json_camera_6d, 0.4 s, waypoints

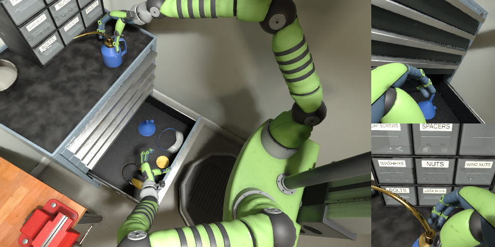R -292 -315 841, -52 63 58, -72 -69 10, 69, tips 16 -1 145, 24 83 144, 6 82 144. L -126 180 1066, 40 -29 87, 71 70 -9, 104, tips 15 18 143, 23 -101 144, 6 -101 144. Camera 1384, 17 -40 -90
{"right": {"position": [-0.292, -0.315, 0.841], "rotation": [-0.459, 0.362, -0.811, -0.718, -0.689, 0.099], "gripper": 0.069, "thumb": [0.016, -0.001, 0.145], "index": [0.024, 0.083, 0.144], "middle": [0.006, 0.082, 0.144]}, "left": {"position": [-0.126, 0.180, 1.066], "rotation": [0.578, -0.657, -0.484, 0.713, 0.695, -0.093], "gripper": 0.104, "thumb": [0.015, 0.018, 0.143], "index": [0.023, -0.101, 0.144], "middle": [0.006, -0.101, 0.144]}}

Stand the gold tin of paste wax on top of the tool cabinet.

{"right": {"position": [-0.285, -0.323, 0.835], "rotation": [-0.460, 0.363, -0.810, -0.718, -0.689, 0.100], "gripper": 0.072, "thumb": [0.015, -0.004, 0.144], "index": [0.023, 0.084, 0.144], "middle": [0.006, 0.084, 0.144]}, "left": {"position": [-0.126, 0.179, 1.070], "rotation": [0.591, -0.642, -0.489, 0.689, 0.717, -0.107], "gripper": 0.104, "thumb": [0.015, 0.019, 0.142], "index": [0.023, -0.101, 0.144], "middle": [0.006, -0.101, 0.144]}}
